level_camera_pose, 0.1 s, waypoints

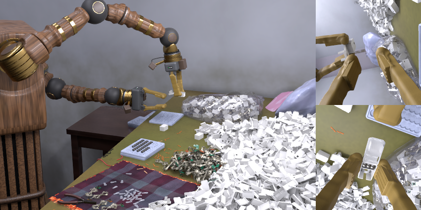R 72 579 1914, 17 98 -6, 33 1 94, 19. L 9 625 1940, 93 0 -36, 0 100 0, 24. Camera 714, 0 31 95, 100 1 0
R518645728517598494533501594019 L502656735593500464500600500024

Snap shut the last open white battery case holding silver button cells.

R515644730516598493535501594014 L504657734593501464500600500024
